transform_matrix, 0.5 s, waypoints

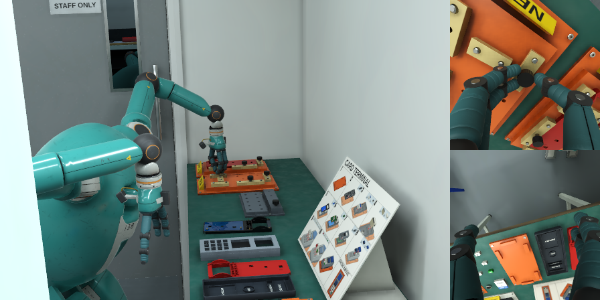R 326 -368 171, 0 1 -100, 0 100 1, 126, tips 0 -75 146, 12 74 147, -12 74 147. L 293 627 57, 0 0 -100, -69 72 0, 17, tips 0 21 146, 12 -13 147, -12 -14 148. Base. Camera 726 -1563 720, -17 95 -25, 98 17 -4
right matrix: -1.000 0.001 -0.002 0.326 0.001 1.000 0.013 -0.368 0.002 0.013 -1.000 0.171; gripper: 0.126; thumb: 0.000 -0.075 0.146; index: 0.012 0.074 0.147; middle: -0.012 0.074 0.147
left matrix: -0.722 -0.692 0.004 0.293 -0.692 0.722 0.000 0.627 -0.003 -0.003 -1.000 0.057; gripper: 0.017; thumb: 0.000 0.021 0.146; index: 0.012 -0.013 0.147; middle: -0.012 -0.014 0.148
base: 0.000 0.000 0.000

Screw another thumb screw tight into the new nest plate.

right matrix: -1.000 0.002 0.000 0.326 0.002 1.000 0.001 -0.368 0.000 0.001 -1.000 0.172
left matrix: -0.798 -0.603 0.003 0.292 -0.603 0.798 0.000 0.627 -0.002 -0.002 -1.000 0.056; gripper: 0.000; thumb: 0.000 -0.009 0.130; index: 0.012 0.008 0.137; middle: -0.012 0.008 0.137
base: 0.000 0.000 -0.001
